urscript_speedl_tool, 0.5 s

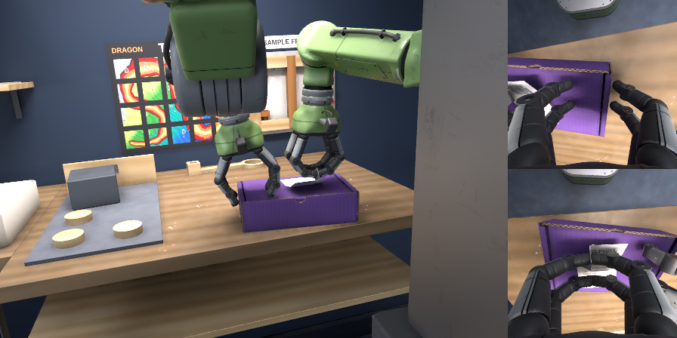R 107 229 767, -7 100 6, -97 -6 -22, 0, tips 18 -7 131, 18 4 131, -18 5 131, -18 -5 131. L -20 249 745, 15 99 8, -98 16 -8, 57, tips 19 37 147, 18 -36 145, -18 -37 146, -18 37 147. Base. Camera 320, -2 26 97, 100 6 0

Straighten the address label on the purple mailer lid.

speedl(in_tool([-0.006, 0.001, -0.009, 0.00, 0.00, 0.00]), a=5) # right
rq_move(255) # right
set_thumb([0.000, 0.000, 0.000]) # right
set_index([0.000, 0.000, 0.000]) # right
set_middle([0.000, 0.000, 0.000]) # right
set_ring([0.000, 0.000, 0.000]) # right
speedl(in_tool([0.000, 0.000, 0.001, 0.00, 0.00, 0.01]), a=5) # left
rq_move(133) # left
set_thumb([0.000, 0.000, 0.000]) # left
set_index([0.000, -0.003, 0.003]) # left
set_middle([0.000, 0.000, 0.000]) # left
set_ring([0.000, 0.000, 0.000]) # left
set_base([0.000, 0.000, 0.000])
